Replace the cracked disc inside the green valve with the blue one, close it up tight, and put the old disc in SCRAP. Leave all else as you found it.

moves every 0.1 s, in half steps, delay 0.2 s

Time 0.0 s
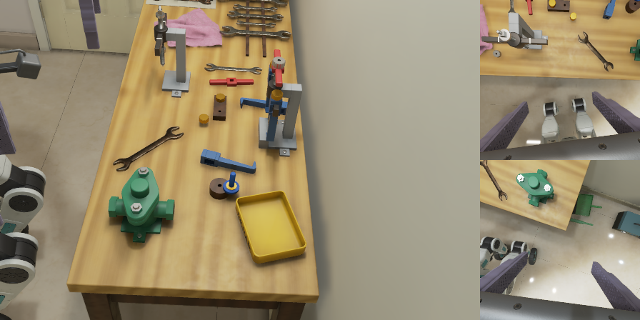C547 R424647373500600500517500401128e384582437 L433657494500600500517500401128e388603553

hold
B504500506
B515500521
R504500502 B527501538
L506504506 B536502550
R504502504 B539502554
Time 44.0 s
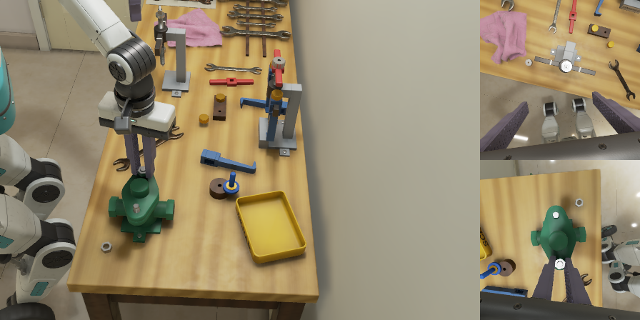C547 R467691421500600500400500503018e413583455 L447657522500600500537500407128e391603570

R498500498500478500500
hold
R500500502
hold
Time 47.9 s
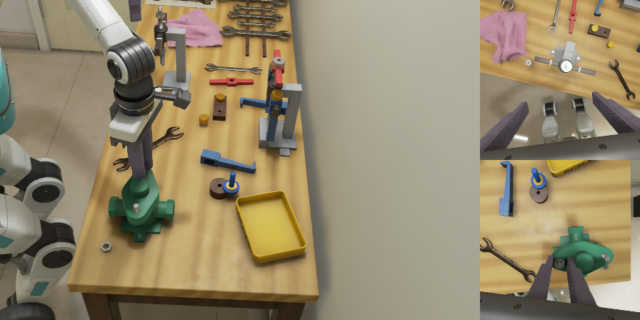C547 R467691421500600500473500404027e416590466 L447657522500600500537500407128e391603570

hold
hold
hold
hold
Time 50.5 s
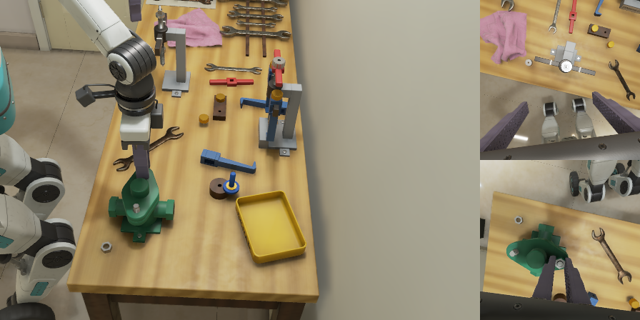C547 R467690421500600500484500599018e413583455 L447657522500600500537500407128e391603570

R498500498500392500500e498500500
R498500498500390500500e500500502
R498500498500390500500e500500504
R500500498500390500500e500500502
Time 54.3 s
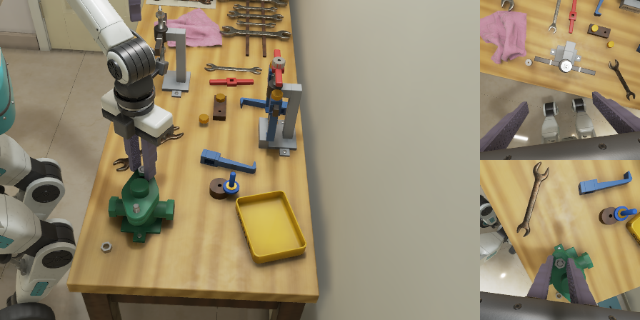C547 R467690421500600500571500430027e416590466 L447657522500600500537500407128e391603570

R500500500500606500500e498498496
R500500500500598500500e500500500
R500500500500562500500
R500500500
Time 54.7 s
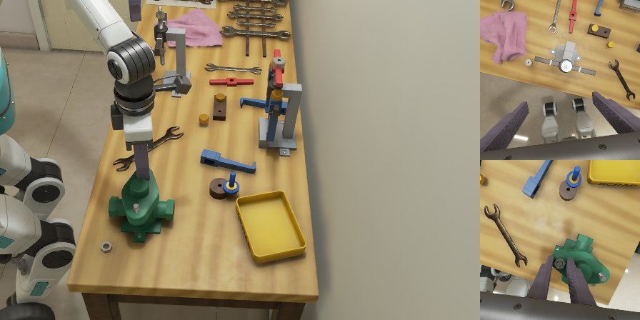C547 R467690421500600500510500400027e416589465 L447657522500600500537500407128e391603570

Re500496496
R500500500500500500473
hold
hold
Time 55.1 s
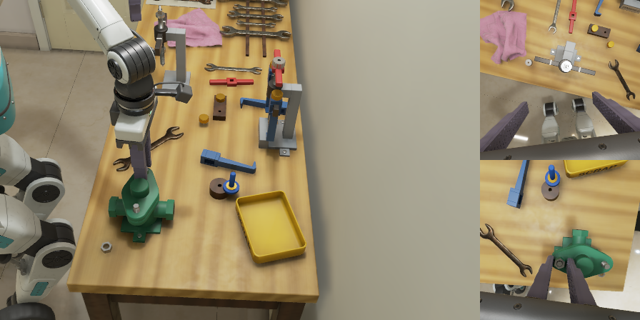C547 R467690421500600500491500400027e416590466 L447657522500600500537500407128e391603570

hold
hold
hold
hold
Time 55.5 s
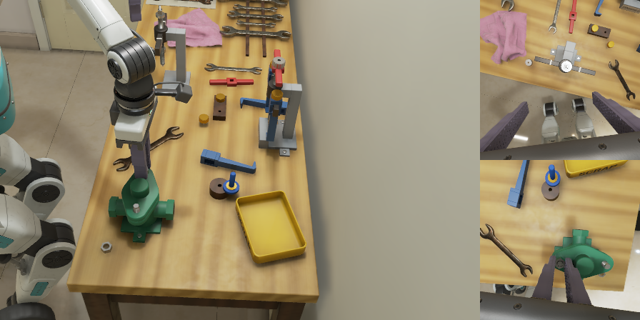C547 R467690421500600500491500400018e416590466 L447657522500600500537500407128e391603570

hold
R500500498500454500500
R500500498500408500500e488472460
R500500498500394500500
R500500498500394500500
R500500500500392500500e492484472
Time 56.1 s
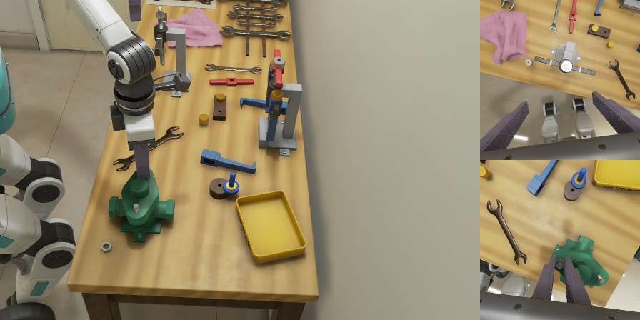C547 R467690421500600500544500410018e414585459 L447657522500600500537500407128e391603570

R500500500500392500500e496492484
R500500500500392500500e498496492
R500500500500394500500e498498496
R500500500500394500500e500500500
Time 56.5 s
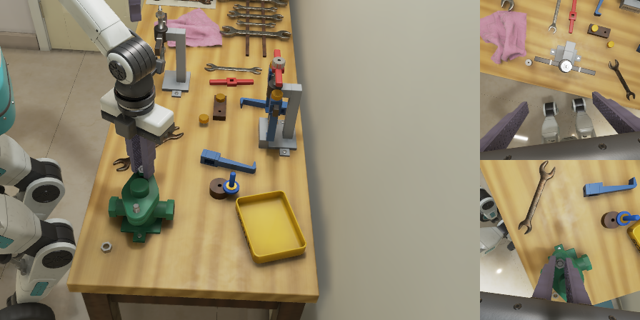C547 R467690421500600500596500471018e413583455 L447657522500600500537500407128e391603570

R500500500500392500500e500500502
R500500500500392500500e500500502
R498500500500392500500e500500502
R498500500500392500500e500500502
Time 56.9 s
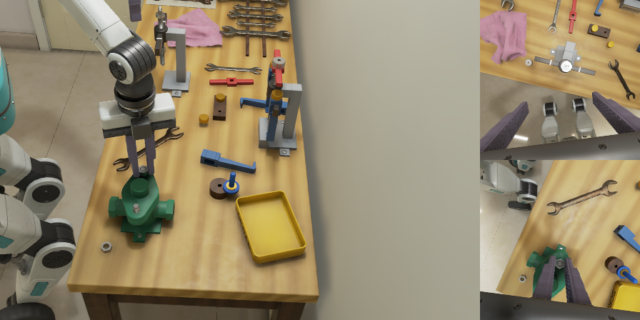C547 R467690421500600500587500550018e413583455 L447657522500600500537500407128e391603570

R498500500500394500500e500500500
R498500500500394500500e500500500
R498500500500392500500e500500500
R498500498500392500500e500502502
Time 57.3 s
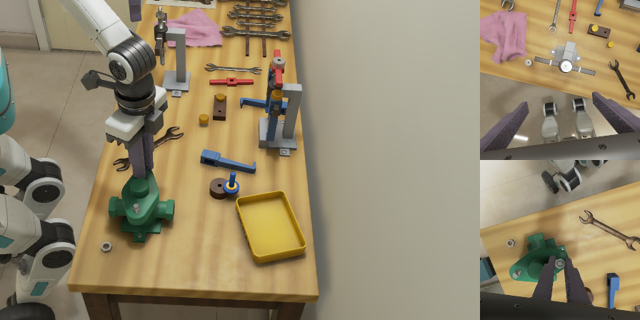C547 R467690421500600500533500594018e413583455 L447657522500600500537500407128e391603570

R498500498500392500500e500502502
R498498498498392500500e500500502
R498498498498392500500e498500500
R498496498500392500500e498500502
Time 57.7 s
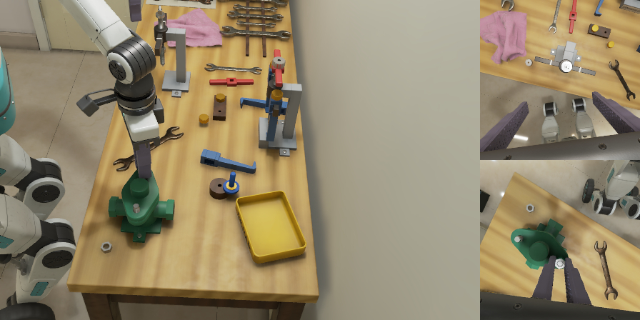C547 R467690421500600500454500589018e413583455 L447657522500600500537500407128e391603570

R498496498500400500500e500502506
R498496498498438500500
hold
hold
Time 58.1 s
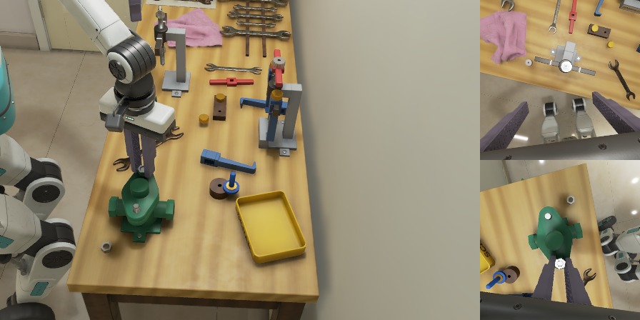C547 R467690421500600500405500531018e412583455 L447657522500600500537500407128e391603570

R500500498500500500500
hold
hold
R498486498
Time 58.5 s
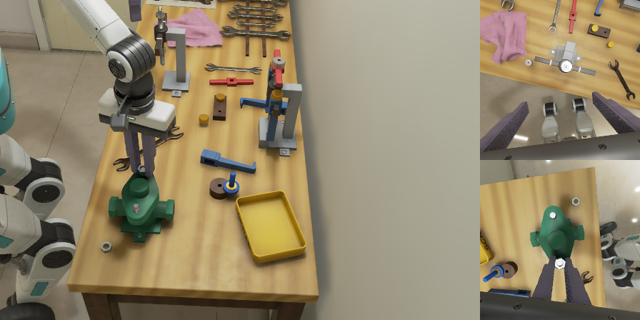C547 R467690421500600500404500529018e412583455 L447657522500600500537500407128e391603570

R494472500
R476476510
R460492522500502500500
R448522528
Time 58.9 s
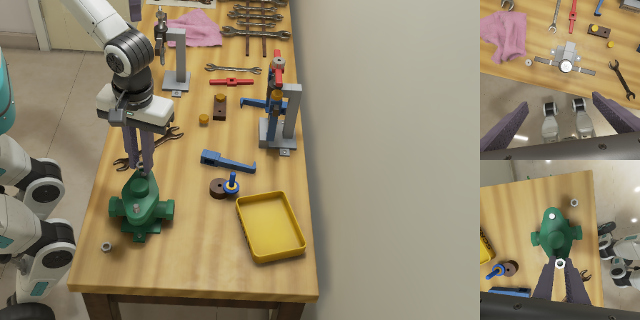C547 R465686422500600500404501529018e408581457 L447657522500600500537500407128e391603570

R448552528
R460580520
R476594512
R490586506e554520488
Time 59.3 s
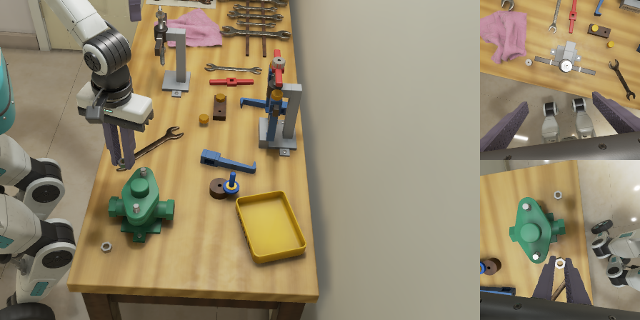C547 R455693427501600500405501530018e404581460 L447657522500600500537500407128e391603570

R498568502500502500500e550524494
R498546500e536520500
R500526500500500500511e522514504
R500510500e510506502
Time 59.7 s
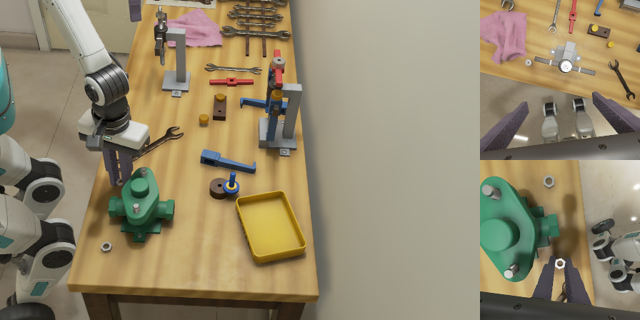C547 R453711428500600500405500531018e414585458 L447657522500600500537500407128e391603570

Re502502500
R500500500
hold
hold
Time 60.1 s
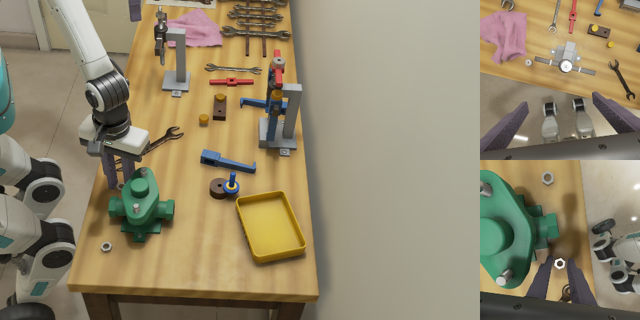C547 R453713428500600500405500531029e417587459 L447657522500600500537500407128e391603570

hold
R500486500
R500468500
R500444500
R502424498
R506412492
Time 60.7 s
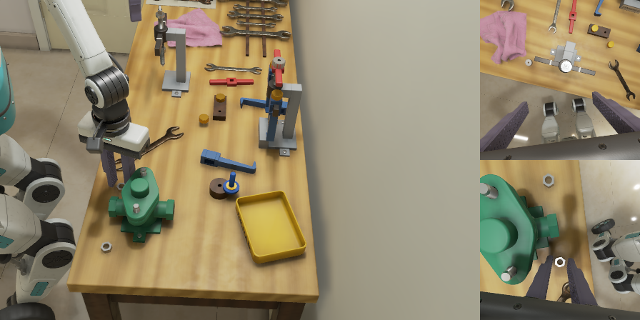C547 R453710428500600500405500531029e414586460 L447657522500600500537500407128e391603570

R512410484500500500520
R520416474
R528428462
R536452452
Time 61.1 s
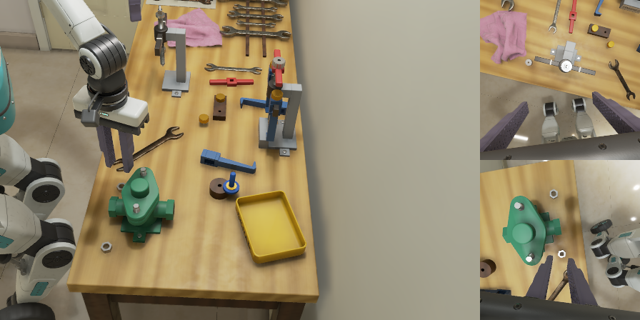C547 R454691427500600500405500531029e403582463 L447657522500600500537500407128e391603570

R542478444
R540504446
R534520454
R522524472
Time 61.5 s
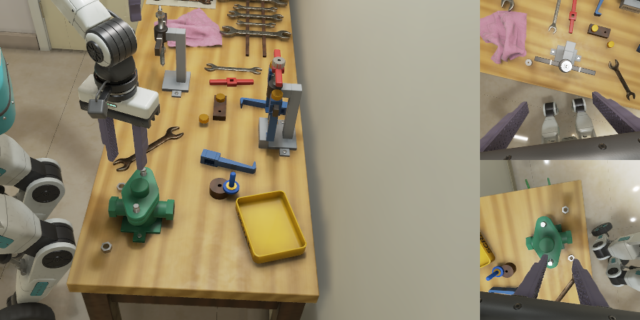C547 R462680417500600500405500531049e406580456 L447657522500600500537500407128e391603570

R510522488
R502514498
hold
R500500500
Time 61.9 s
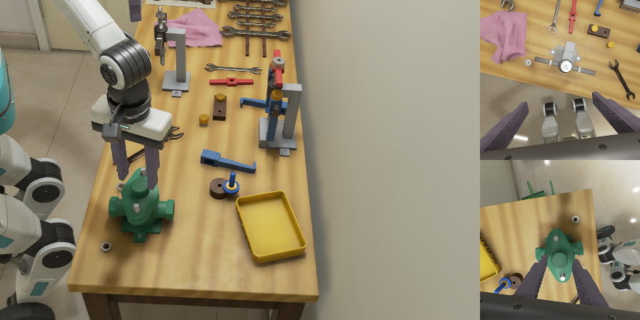C547 R467685410500600500405500531049e414582450 L447657522500600500537500407128e391603570

hold
R500502500
R500514500
R500526500
R500528500
